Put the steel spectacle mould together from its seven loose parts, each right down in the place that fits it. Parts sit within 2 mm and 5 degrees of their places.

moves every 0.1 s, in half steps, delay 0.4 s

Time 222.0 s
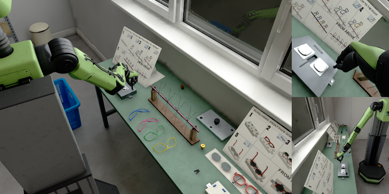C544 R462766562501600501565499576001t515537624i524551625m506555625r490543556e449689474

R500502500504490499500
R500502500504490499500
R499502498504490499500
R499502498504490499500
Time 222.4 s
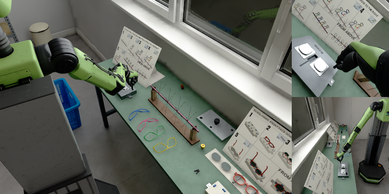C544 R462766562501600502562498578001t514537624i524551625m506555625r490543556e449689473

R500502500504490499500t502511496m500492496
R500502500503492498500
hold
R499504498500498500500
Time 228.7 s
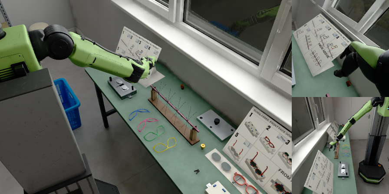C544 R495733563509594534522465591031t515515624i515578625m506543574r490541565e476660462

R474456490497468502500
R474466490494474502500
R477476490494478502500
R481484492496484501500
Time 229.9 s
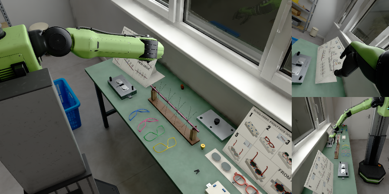C544 R489711560492593535478464591031t515515624i515578625m506543575r490541565e491634463

B542499481
B552499475
B559499471
B564499468
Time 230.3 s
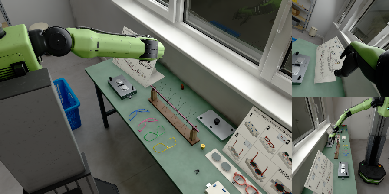C544 R491710560492593535480464591031t515515624i515578625m506543575r490541565e491634464

B568498464
R502500499 B570498462
B569498463
B565498465
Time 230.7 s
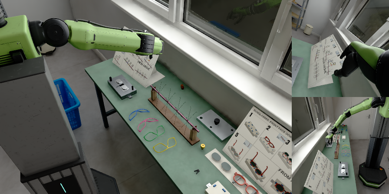C544 R494711572495593535486464592031t515515624i515578625m506543575r490541565e487634475

B560498467
B553499472
B543499477
R499498498 B533499482
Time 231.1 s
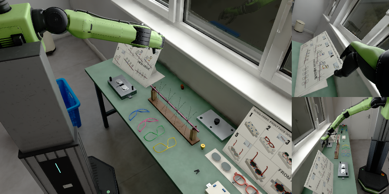C544 R501711586498593536496464593031t515515624i515578625m506543575r490541565e483634490

B522500488
B510500496
hold
hold
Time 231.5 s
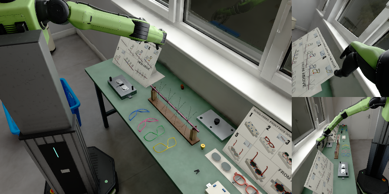C544 R507711596501594535504465593031t515515624i515578625m506543575r490541565e482634502

hold
R498500501
hold
hold
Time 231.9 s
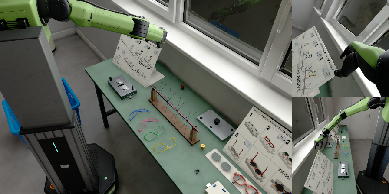C544 R508711600502594535506465593031t515515624i515578625m506543575r490541565e481634505

hold
hold
R519494485498492494500
R539486472496484488500
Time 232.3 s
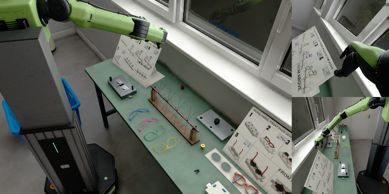C544 R509711599502593536506464593031t515515624i515578625m506543575r490541565e481634505

R555478460493476485500
R559470452492472483500
R559462449492470483500
R555456450492470483500
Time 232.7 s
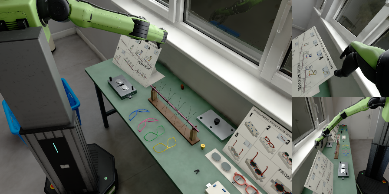C544 R510710597503594535504465593031t515515624i515578625m506543575r490541565e482634505

R550450451491470485500
R544446453491470485500
R540440454491470485500
R536436455492470486500
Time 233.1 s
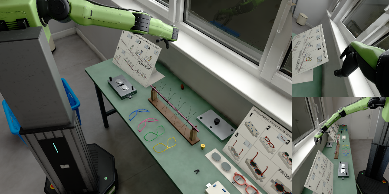C544 R522704588508595532482470594031t515515624i515578625m506543575r490541565e483628507

R526436459493472488500
R519442465493474491500
R513450475494478492500
R508460481495484494500
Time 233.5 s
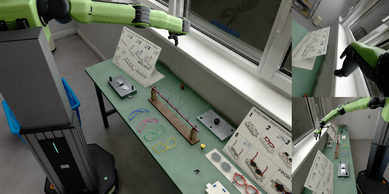C544 R532694578512595528459479589031t515515624i515578625m506543575r490541565e484621510

R504478489
hold
hold
hold
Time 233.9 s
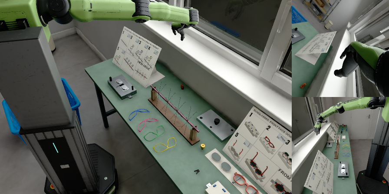C544 R537681571514595526442487581031t515515624i515578625m506543575r490541565e485616514

R498500501499498498500
R498506501e500506500
R498514501500500500500e500514500
R499522498e500524500
R500528500e500530500
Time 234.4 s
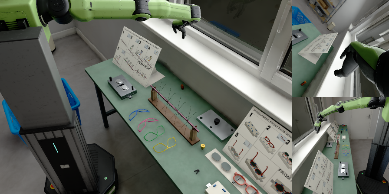C544 R537679569515596526439488579031t515515624i515578625m506543575r490541565e484615514

R500536500e500538500
R500544500e500542500
R500550500e500546497
R500554500e500548497
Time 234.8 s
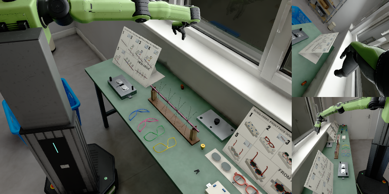C544 R537681569515596525439489578031t515515624i515578625m506543575r490541565e484618515

R500554500e500548497
R500550500e500548500
R500546500e500546500
R500546500e500546500
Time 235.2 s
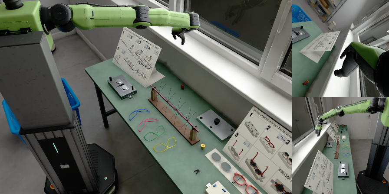C544 R537690569515596525439489578031t515515624i515578625m506543575r490541565e485626514

R501546502e500546500
R501546502e500546500
R500546500e500546500
R500546500e500546500
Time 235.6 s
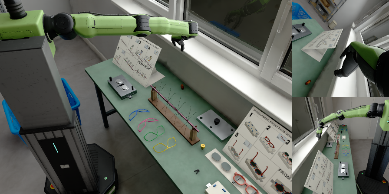C544 R537701569515596525439489579031t515515624i515578625m506543575r490541565e485636514

R500548500e500546500
R500548500e500546500
R500548500e500546500
R500548500e500546500
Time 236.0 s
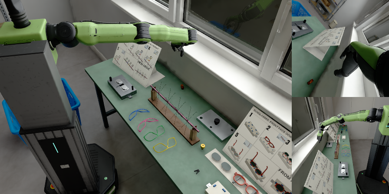C544 R537711569515596525439489579031t515515624i515578625m506543575r490541565e485646514

R500548500e500546500
R500548500e500546500
R500548500e500546500
R500548500e500546500
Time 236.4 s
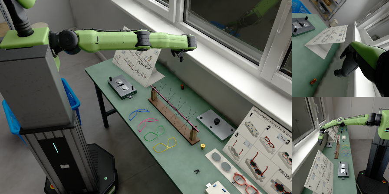C544 R537721569515596525439489579031t515515624i515578625m506543575r490541565e485656514

R500546500e500546500
R500548500e500546500
R501546502e500546500
R500548500e500546500
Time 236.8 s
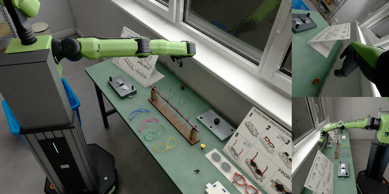C544 R537731569515596525439489579031t515515624i515578625m506543575r490541565e485666514

R500546500e500546500
R500548500e500548500
R500548500e500546500
R500546500e500546500
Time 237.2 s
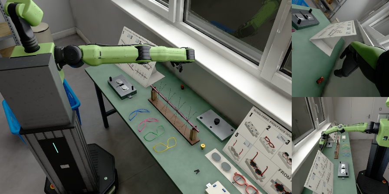C544 R537741569515596525439489579031t515515624i515578625m506543575r490541565e485676514

R500546500e500546500
R501544502e500546500
R500540500e500544503
R500532500e500540503
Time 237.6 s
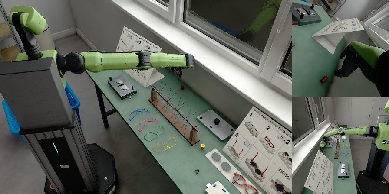C544 R537751569515596525439489579031t515515624i515578625m506543575r490541565e485686514

R500524500e500530503
R500516500e500518500
R499510498e500508500
hold
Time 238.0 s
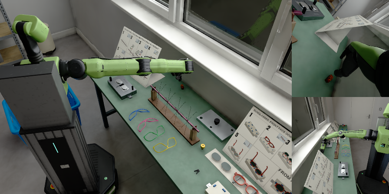C544 R537760569515596525439489578031t515515624i515578625m506543575r490541565e485696514

R497502500
hold
hold
R501500502499500498500
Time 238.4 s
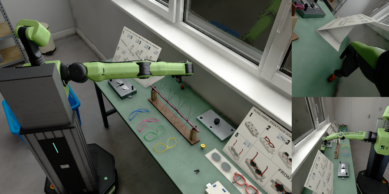C544 R538764569515596525439489578031t515515624i515578625m506543575r490541565e484700515

R505506509495500494500
R509510515491502489500
R520504512492508486500
R531496507496514488500
R538490500500516490500
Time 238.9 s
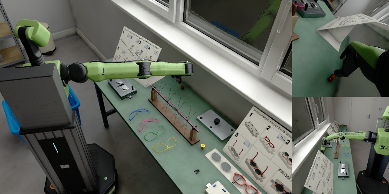C544 R538764569516596525439490578031t515515624i515578625m506543575r490541565e484700515

R538490496501518492500e500500500
R530500497501520494500
R519510498500518497500
R509522498500516500500
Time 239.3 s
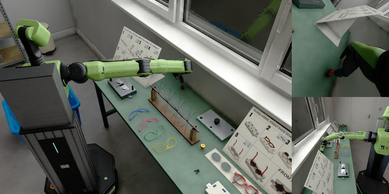C544 R543765571525595519444498583031t515515624i515578625m506543575r490541565e484698517

R506520501500512500500
R501514502
R500504500500502500500
hold
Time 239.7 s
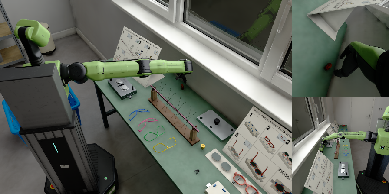C544 R548765571530594516455500589031t515515624i515578625m506543575r490541565e484699516

hold
hold
R498516501499504498500
R500532503500510497500
R498544501500514497500
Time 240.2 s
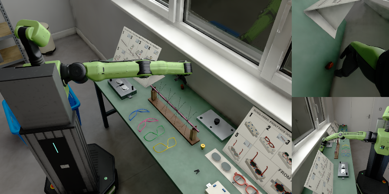C544 R549767571531594514459500591031t515515624i515578625m506543575r490541565e484699516

R500544500500516497500
R500536500500518500500
R500528503498518501500t500504500i500496500
R498520501498516501500m500500499
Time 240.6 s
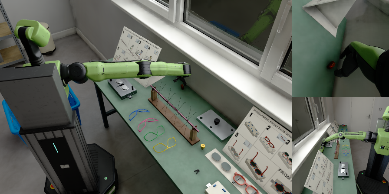C544 R549772571533594513463500593031t515515624i515578625m506543575r490541565e484700515

R498514501500510500500t500509499i501492499m500500497r500500499
R500508500t500502500i500498500m500500499r500500501
Rt500506499i500493499m500500499r500500499
Rt500498500i500502500m500500502r500500501
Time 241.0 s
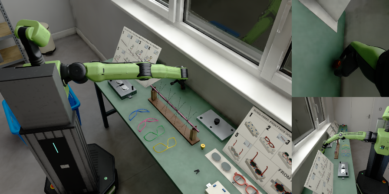C544 R549779571534594508475501597028t515517624i515577625m506543575r490541565e485702513

Rt500502500i500498500
Rt500502501i500497501
Ri500497501
Rt500504500i500496500
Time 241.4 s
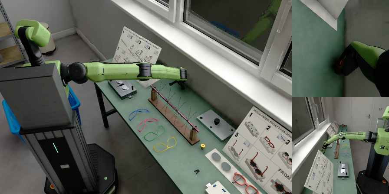C544 R549781571534594507478501598019t515523624i515570625m506543573r490541565e485702513

Rt500502499
Rt500507498i501492498m500500498r500500499
Rt501512497i502487497m500500497r500500497
Rt501514497i502485496m500500497
Rt501514497m500500497r500500497
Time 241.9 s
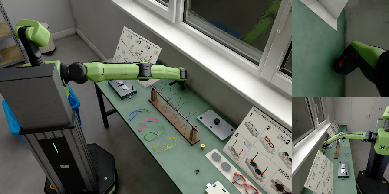C544 R549780571534594507478501597017t515525624i515569626m506543574r490541566e485702513

R500496500m500500497r500500497
R499482498500490500500m500500497
R498466497500480503500m500500497r500500497
R488456491501474507500
R481454485501472512500m500500497r500501497
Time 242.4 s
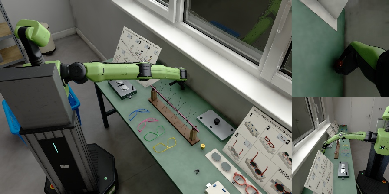C544 R549781571534594507478501597015t515525624i516567625m507543571r490541563e485702513

R478458482500474513500
R479462483500478513500m500500497r500501498
R479464483499482511500
R478466484500482510500m500501498r500501498
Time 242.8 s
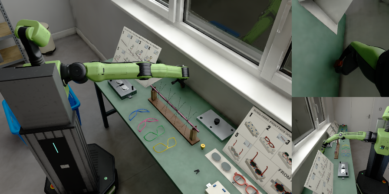C544 R548775570531594511467500594015t515525624i516567625m507543567r490541559e485701514

R473474488499482511500
R465482494500484513500
R458490502498484517500
R452496507496486518500
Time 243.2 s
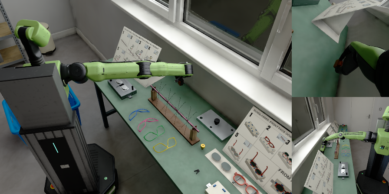C544 R543767567521597516452496588015t515525624i516567625m507543564r490542557e485700515

R449500509496486518500
R449500509496486518500
R448498508496486518500
R449496507495486516500
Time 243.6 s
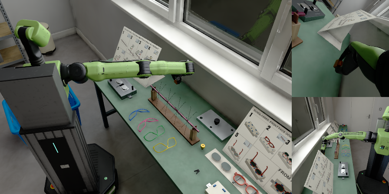C544 R536763566510598517442491581015t515525624i516567625m507544563r490543556e484700515

R450496504494486518500
R450496501494486518500
R450494501496486518500
R452492500496486518500
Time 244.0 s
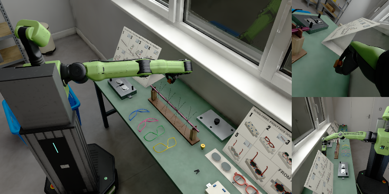C544 R525763567495599515436486575015t515525624i516567625m507544563r490543556e484699517

R453490498495486516500
R454492496495484516500
R456500489497484515500
R458506485501482514500
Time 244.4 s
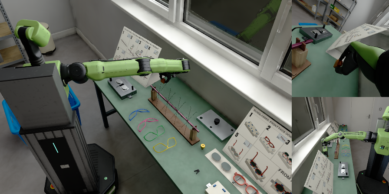C544 R515763568482598510430480569015t515525624i516567625m507544563r490543556e484697518

R455502492500482513500
R451494505499480511500
R445486515496480511500
R445484515493482511500
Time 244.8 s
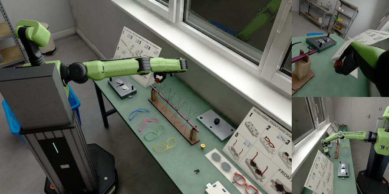C544 R505762567470595504426474562015t515525624i516567625m507544563r490543556e484697519

R450484514493484511500
R457486510493486508500
R474490505496492505500
hold
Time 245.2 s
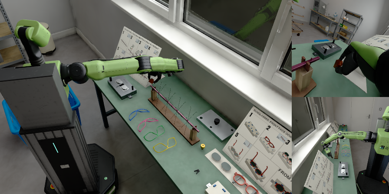C544 R495761567461592498420468551015t515525624i516567625m507544563r490543556e484695520

hold
R500498500500500500500
B500500501
B496500505
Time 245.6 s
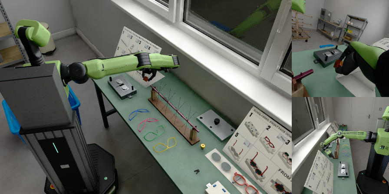C544 R487759569457590490418465545015t515525624i516567625m507544563r490543556e483693524

B488500513
B478500523
R498498497 B469499533
B461498543
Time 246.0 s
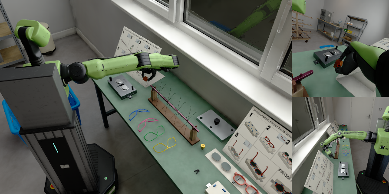C544 R486759569456589490418465545015t515525624i516567625m507544563r490543556e483693524

B453498551
B447497557
B440497563
R499498498 B436496569
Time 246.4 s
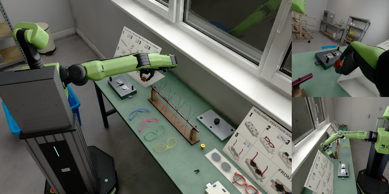C544 R482759568457589488415465540015t515525624i516567625m507544563r490543556e481693523

B431495573
B429495577
B426495576
R500498500t502514496m500501500 B426495578
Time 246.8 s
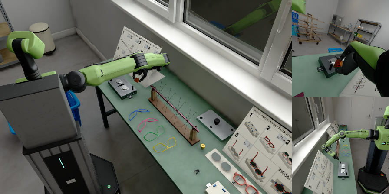C544 R470759566459589481410465526015t515525624i516567625m507544563r490543556e477692521

B427494578
B429495576
B432495571
B435496567
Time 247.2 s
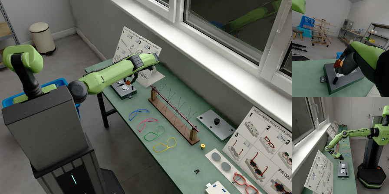C544 R455759559465589472407465506015t515525624i516567625m507544563r490543556e472692516

B440496563
R501500502 B447497555
B454497549
B462498539
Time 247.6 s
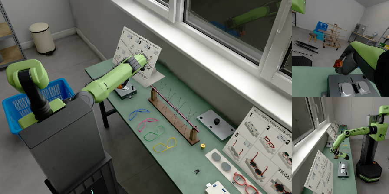C544 R442758549472589465408465485016t516526624i516567625m507545563r490543556e468692511

R500500500 B470498531
B479499521
R500500500 B488499511
R501500502
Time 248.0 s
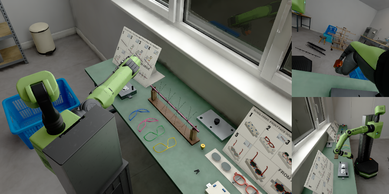C544 R434758539478589461411465470016t516526624i516567625m507545563r490543556e465692506

hold
R500500500
hold
hold
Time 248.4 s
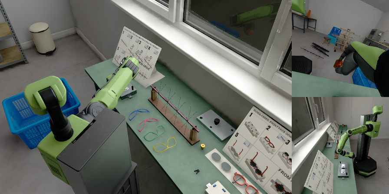C544 R432758535480589460414465464016t516526624i516567625m507545563r490543556e466692504

hold
hold
hold
hold
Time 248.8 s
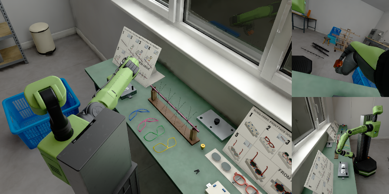C544 R433759535480589460414465464016t516526624i516567625m507545563r490543556e466693504

R492504516508508501500 B500500500
R485510532517516502500
R480514549524522504500
R477514556525526506500
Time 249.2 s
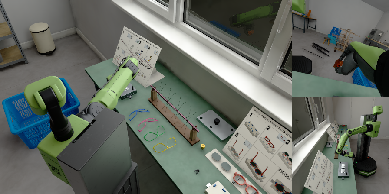C544 R432759535480589460414465464016t516526624i516567625m507545563r490543556e465693504

R480510562528528506500
R479508564526530505500
R483506566526530505500
R486504567525530506500
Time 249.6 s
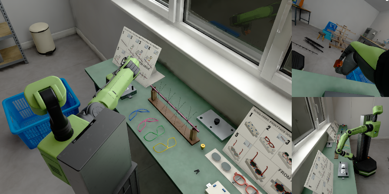C544 R429761543475593473411467470016t516526624i516567625m507545563r490543556e467693504

R489500570525532506500
R490498569524532504500
R493494569522532506500
R496492569522532506500
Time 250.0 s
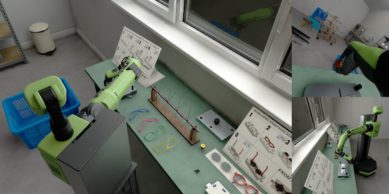C544 R425763557468595496407468483016t516526624i516567625m507545563r490543556e469695502

R500492568522534506500
R503490566521534507500
R506488566519534505500
R509486564519536505500
